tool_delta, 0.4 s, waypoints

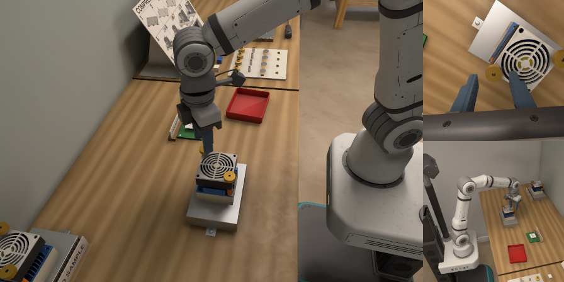R -47 486 482, 0 100 0, 43 0 -90, 42. Camera 650, -4 71 70, 100 6 0

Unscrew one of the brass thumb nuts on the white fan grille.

R501500522500500500500
